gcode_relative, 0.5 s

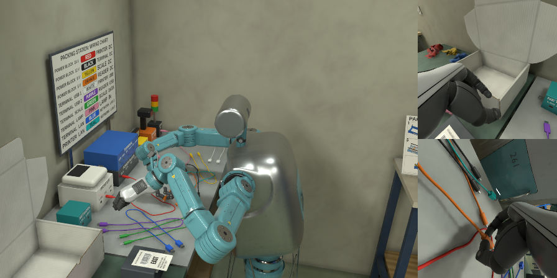R 441 38 23, 1 38 -93, -100 3 0, 1, tips 18 34 106, 19 57 108, 7 44 68. L 478 401 213, 50 -28 -82, -50 -86 0, 14, tips 15 -26 124, 15 -68 126, 7 -43 74. Base. Camera -7 1522 974, 17 -90 -40, -98 -20 4

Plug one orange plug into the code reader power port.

T1 G91 G1 X1.0 Y-2.3 Z3.4 A0.0 B0.0 C-0.5 S0.1
T1 M100 (middle) 0.0 0.0 -1.9
T2 G91 G1 X0.0 Y0.0 Z0.0 A0.0 B0.0 C0.0 S14.7
